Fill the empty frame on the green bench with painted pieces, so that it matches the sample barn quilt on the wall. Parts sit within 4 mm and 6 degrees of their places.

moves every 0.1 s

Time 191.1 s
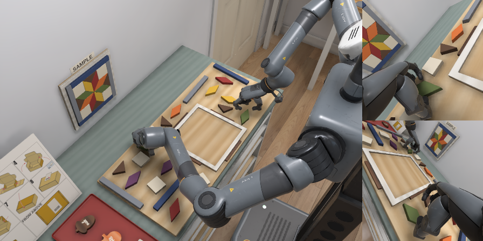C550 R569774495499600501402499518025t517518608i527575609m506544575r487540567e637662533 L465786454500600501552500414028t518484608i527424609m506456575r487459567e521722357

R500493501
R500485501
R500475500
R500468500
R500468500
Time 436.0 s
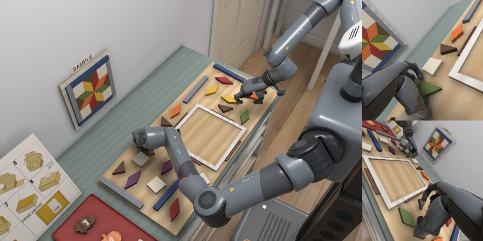C550 R569764496499600502402498518025t517518608i527575609m506544575r487540567e647660533 L465786455500600501552501414028t518484608i527424609m506456575r487459567e521722357

R500529499
R500519499
R501510499499500500500 L500499500
R501504500
hold
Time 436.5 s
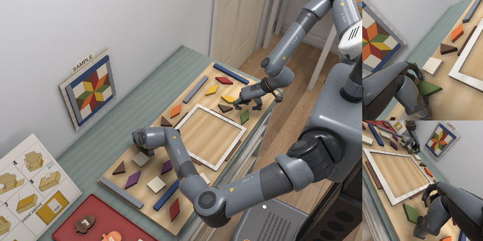C550 R569774495499600501402499518025t517518608i527575609m506544575r487540567e637662533 L465786454500600501552500414028t518484608i527424609m506456575r487459567e521722357

hold
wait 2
R500493500
R500485501
R500475501501500500500
R501468500
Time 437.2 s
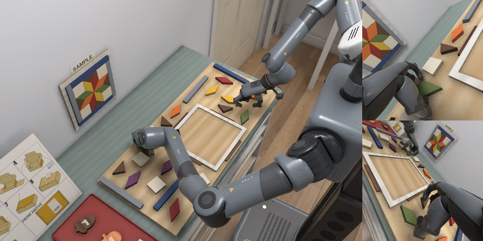C550 R568767496499600501402498518025t517518608i527575609m506544575r487540567e642658532 L465786454500600501552500414028t518484608i527424609m506456575r487459567e521722357

R501468500
R500472500e527499499
R500481500
R500490500
R499496500
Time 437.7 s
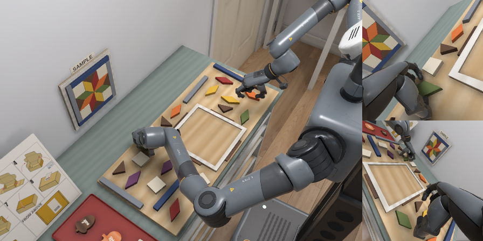C550 R569755495499600501402498518025t517518608i527575609m506544575r487540567e654657532 L465786455500600501552500414028t518484608i527424609m506456575r487459567e521722357

hold
hold
hold
R501500500
R501500500498502500500
